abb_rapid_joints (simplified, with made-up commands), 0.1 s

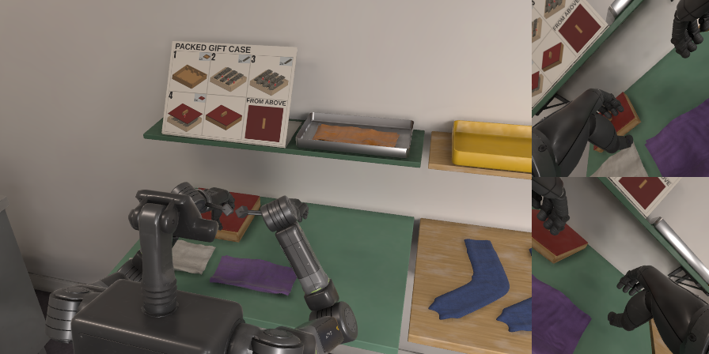R joints 68 12 -28 115 14 -108 29, 580 -105 946, 30 0 -95, 95 10 30, 49, tips 15 15 124, 21 79 126, 4 79 125, -12 79 122, -28 81 109. L joints 69 11 -31 114 14 -108 30, 580 89 947, 30 1 -95, -95 11 -30, 48, tips 15 -15 125, 21 -78 125, 4 -78 125, -13 -79 121, -28 -81 109. Torso joints 153. Base. Camera -534 -441 1788, 82 29 -50, 31 -95 -5
T_ROB_R: MoveAbsJ [67.7,11.8,-27.9,115.1,14.4,-108.4,28.7], v10, fine, tool0;
T_ROB_R: g_MoveTo 48.8;
T_ROB_R: Set_thumb [15.0,15.0,124.3];
T_ROB_R: Set_index [21.1,78.7,125.5];
T_ROB_R: Set_middle [3.8,78.8,125.2];
T_ROB_R: Set_ring [-12.4,79.0,122.0];
T_ROB_R: Set_little [-28.0,81.1,109.4];
T_ROB_L: MoveAbsJ [69.0,11.1,-30.5,114.0,14.4,-108.1,30.2], v10, fine, tool0;
T_ROB_L: g_MoveTo 48.5;
T_ROB_L: Set_thumb [15.2,-14.9,124.9];
T_ROB_L: Set_index [21.0,-78.3,125.3];
T_ROB_L: Set_middle [4.1,-78.4,125.5];
T_ROB_L: Set_ring [-12.6,-79.1,121.4];
T_ROB_L: Set_little [-27.8,-81.3,109.4];
Set_torso [152.6];
Set_base [0.0,0.0,0.0];

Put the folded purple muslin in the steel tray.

T_ROB_R: MoveAbsJ [66.7,14.7,-30.8,117.0,16.9,-108.1,32.7], v150, fine, tool0;
T_ROB_R: Set_thumb [15.0,15.1,124.3];
T_ROB_R: Set_index [21.1,78.9,124.9];
T_ROB_R: Set_middle [3.9,79.0,124.8];
T_ROB_R: Set_ring [-12.4,79.2,122.0];
T_ROB_R: Set_little [-27.9,80.4,109.4];
T_ROB_L: MoveAbsJ [68.1,14.0,-33.0,115.9,17.0,-107.9,33.9], v150, fine, tool0;
T_ROB_L: g_MoveTo 48.7;
T_ROB_L: Set_thumb [15.3,-14.7,124.9];
T_ROB_L: Set_index [20.9,-78.3,125.2];
T_ROB_L: Set_middle [4.2,-78.5,125.5];
T_ROB_L: Set_ring [-12.7,-79.0,121.3];
T_ROB_L: Set_little [-28.3,-81.2,109.3];
Set_base [0.3,0.0,0.0];
